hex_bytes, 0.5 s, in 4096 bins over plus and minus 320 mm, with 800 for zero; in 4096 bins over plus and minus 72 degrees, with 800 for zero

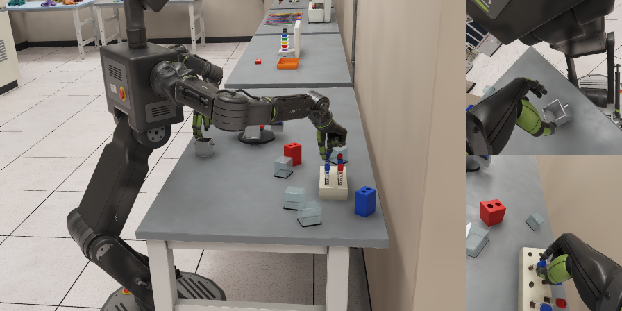R 266 651 1547, -1 100 0, 63 1 77, 4, tips 15 31 124, 16 57 126, 7 43 69, -10 40 61, -21 40 55. L -147 661 1846, 0 100 -1, 29 1 96, 66, tips 15 -6 124, 24 -87 125, 6 -88 125, -10 -41 66, -21 -39 60. Base. Camera 1606, -2 38 92, 100 5 0

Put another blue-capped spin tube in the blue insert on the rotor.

8118105957FC801853FFF8008008008007FA7FE8008017EC8018067E67FB8047EB8008008008008008004EA800800800800800800800800800800800800800800800800800800
